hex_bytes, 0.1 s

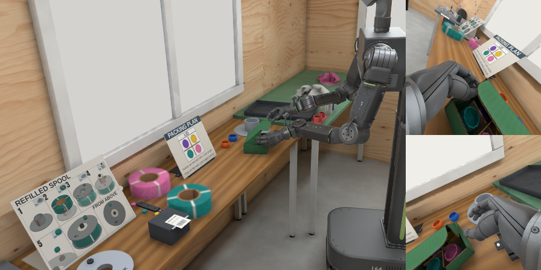R 301 759 1979, -79 49 -38, -40 5 91, 27, tips 12 19 105, 20 59 106, 6 59 105, -8 34 55, -18 33 50. L 216 790 1809, -76 30 57, 57 -11 81, 1, tips 13 -32 105, 20 -45 105, 5 -45 106, -9 -36 48, -19 -35 44. Base. Camera 871, -3 38 92, 100 7 0

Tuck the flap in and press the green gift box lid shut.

8578047F889577C78EAA2800800800800800800800800800800800800800800800800800800800800800FFF800800800800800800800800800800800800800800800800800800
